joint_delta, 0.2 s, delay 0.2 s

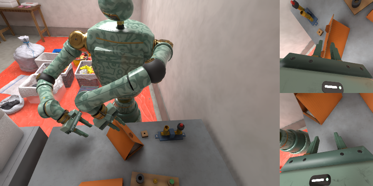R joints 41 42 -45 103 -118 84 -77, 441 -114 69, -2 69 -73, 100 3 1, 50. L joints 108 -5 -118 77 -120 127 71, 445 65 153, -8 60 -80, 62 -59 -51, 26. Torso joints 347. Base. Camera 803 164 709, -74 -3 -67, -10 99 6

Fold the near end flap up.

R505501497499496503501500 L548618591737482470639524 B500500500
